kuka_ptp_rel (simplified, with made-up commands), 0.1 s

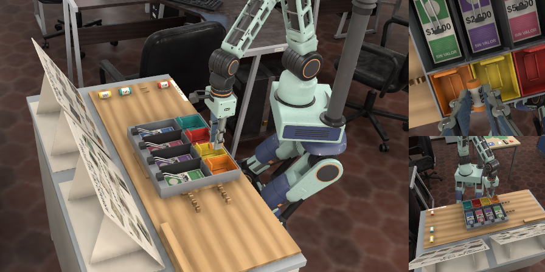R joints -28 16 18 117 -7 49 26, 327 282 116, 0 -1 -100, 40 -92 0, 20. Torso joints 289. Base. Camera 453 1570 1103, -6 -80 -60, -100 2 7

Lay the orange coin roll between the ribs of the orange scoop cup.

PTP_REL {A1 -1.65, A2 1.17, A3 0.04, A4 -0.32, A5 -1.03, A6 -0.56, A7 2.43}
GRIP(11.0)
